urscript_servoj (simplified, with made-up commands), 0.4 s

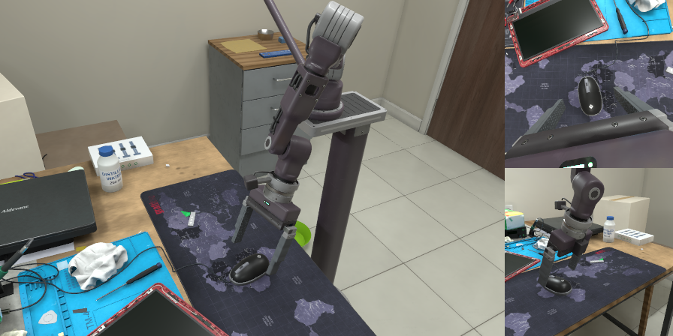R joints -55 56 -23 117 146 12 67, 438 251 809, 37 8 -93, 22 -98 0, 110. Camera 775 817 1483, -41 -72 -56, -88 47 4
servoj([-0.9552, 0.9854, -0.3930, 2.0351, 2.5430, 0.2171, 1.1768])
rq_move(0)

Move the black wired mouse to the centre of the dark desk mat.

servoj([-0.9343, 0.7241, -0.3209, 2.1365, 2.4903, 0.0432, 1.1657])
